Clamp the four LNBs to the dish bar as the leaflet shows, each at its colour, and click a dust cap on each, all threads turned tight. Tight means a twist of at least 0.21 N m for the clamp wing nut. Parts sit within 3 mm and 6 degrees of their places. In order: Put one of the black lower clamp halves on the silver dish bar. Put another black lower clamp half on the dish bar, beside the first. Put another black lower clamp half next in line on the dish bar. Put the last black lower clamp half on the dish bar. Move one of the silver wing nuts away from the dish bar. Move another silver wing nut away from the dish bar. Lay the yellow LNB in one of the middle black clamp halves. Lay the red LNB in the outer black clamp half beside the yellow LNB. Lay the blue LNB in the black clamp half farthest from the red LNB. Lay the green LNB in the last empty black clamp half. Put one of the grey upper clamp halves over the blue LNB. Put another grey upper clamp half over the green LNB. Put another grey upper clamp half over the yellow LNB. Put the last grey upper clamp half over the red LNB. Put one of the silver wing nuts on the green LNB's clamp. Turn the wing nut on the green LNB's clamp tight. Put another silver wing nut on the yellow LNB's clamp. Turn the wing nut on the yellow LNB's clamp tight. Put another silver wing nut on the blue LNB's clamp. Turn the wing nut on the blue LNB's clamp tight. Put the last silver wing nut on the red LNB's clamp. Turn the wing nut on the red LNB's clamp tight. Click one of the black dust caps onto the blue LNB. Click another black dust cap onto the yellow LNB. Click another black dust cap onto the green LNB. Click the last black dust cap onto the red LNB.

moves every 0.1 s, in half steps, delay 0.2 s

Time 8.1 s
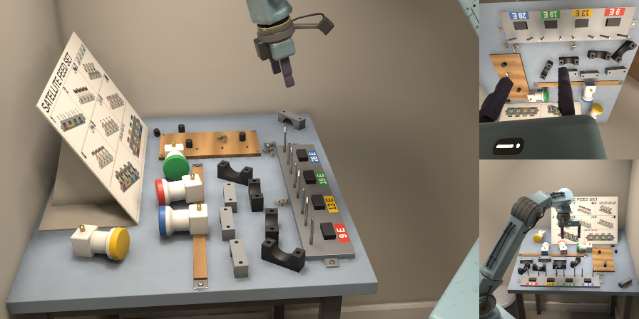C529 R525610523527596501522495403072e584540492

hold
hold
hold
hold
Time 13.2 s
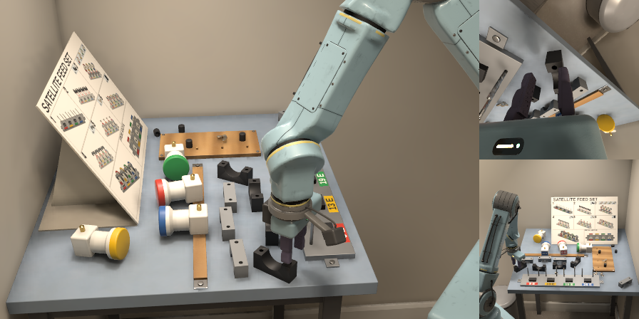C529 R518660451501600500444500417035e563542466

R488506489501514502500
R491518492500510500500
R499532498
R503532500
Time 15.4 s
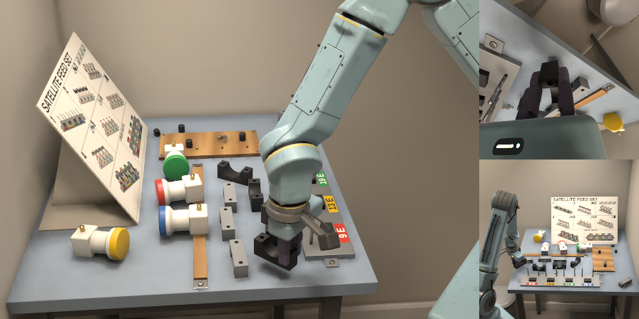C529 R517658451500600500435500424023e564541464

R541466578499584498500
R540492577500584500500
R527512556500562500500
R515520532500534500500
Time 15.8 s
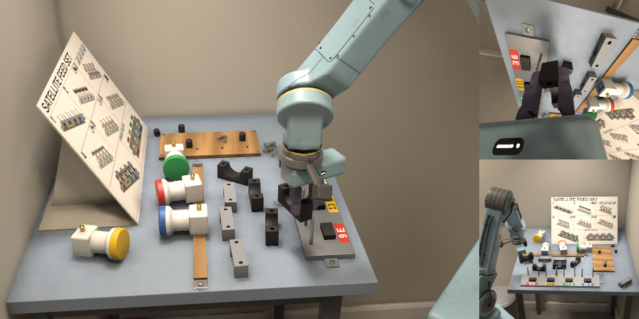C529 R524643464500600500407500463023e579531465

R506516513500514500500
hold
hold
hold
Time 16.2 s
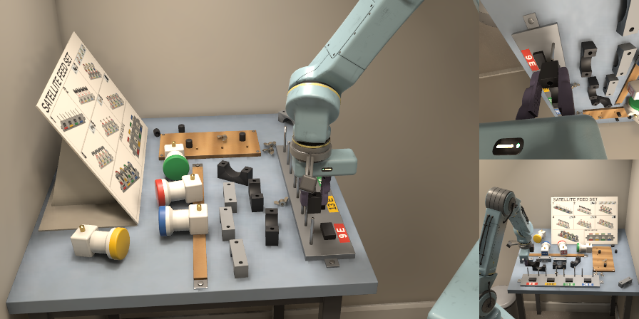C529 R528646472500600500400500495023e580531466

hold
hold
R500510500
R500520500
R500526500
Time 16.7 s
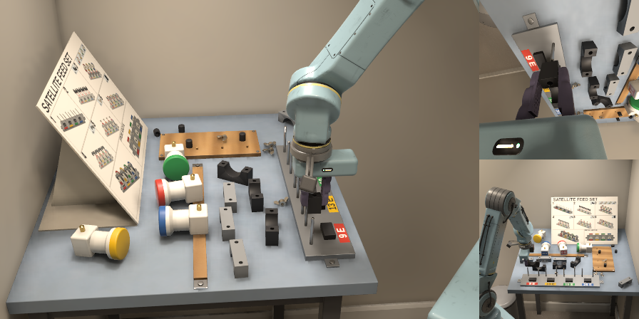C529 R528646472500600500400500495023e580531466

R500532500
R500542500
R500550500
R500548500
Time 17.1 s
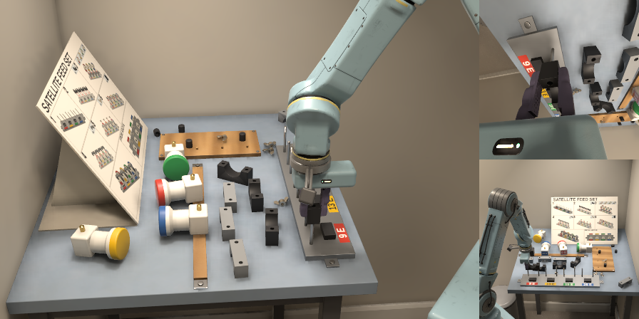C529 R528653472500600500400500495023e576534467

R500542500
R500530500
R500520500
R500508500
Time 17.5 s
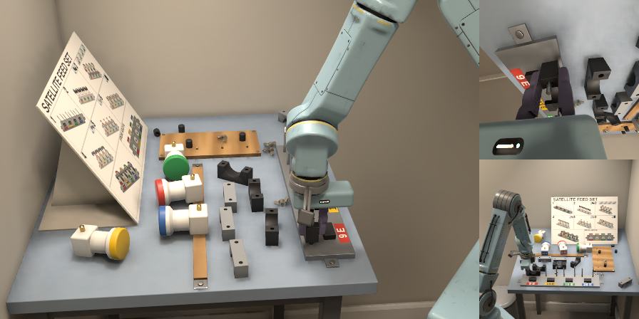C529 R528663472500600500400500495023e568539469

hold
hold
R500504500500500500510
R497504500500500500508
hold
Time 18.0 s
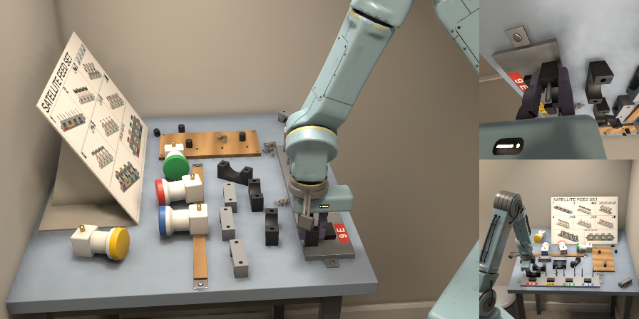C529 R528664472500600500400500495023e566541469

hold
R500498500
hold
hold
hold
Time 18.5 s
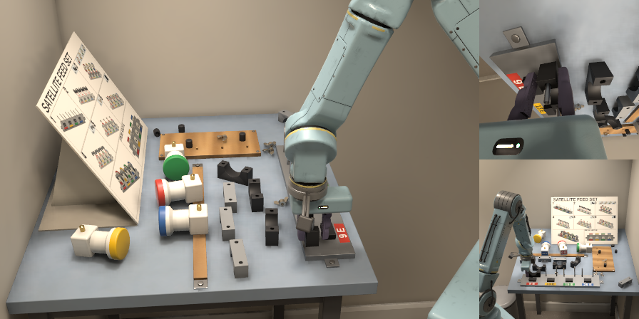C529 R528665472500600500400500495031e566541469

R500484500
R500462500
R497434500
R488418505500502500504e556464497
R455436515500508500500
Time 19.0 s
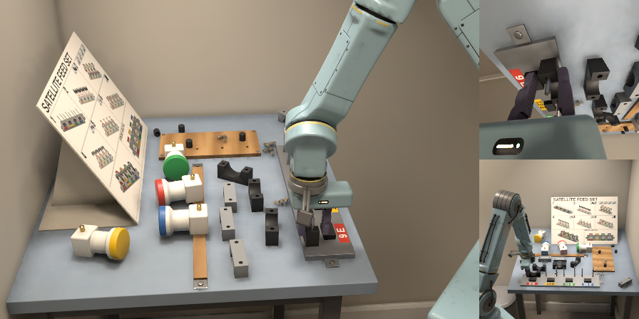C529 R528660472500600500400500494031e569539468

R422472526499514498500
R422526523499514498500
R442560516500510500500
R468562509500506500500
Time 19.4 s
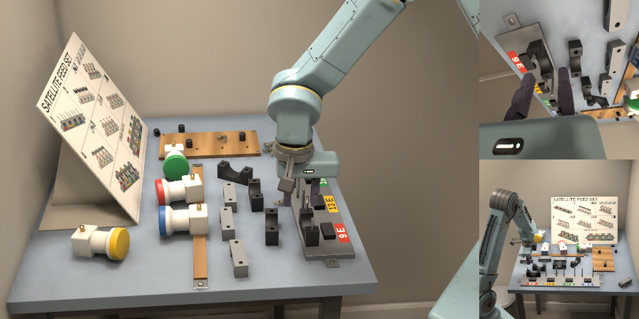C529 R519648475500600500400500500035e573536469

R484544506
R494522502
hold
hold
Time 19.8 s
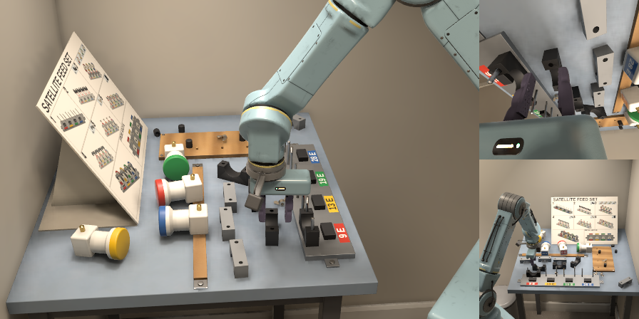C529 R510659477501600500400501505035e562545472

hold
R500520500
R503536500
R503536500502502499500
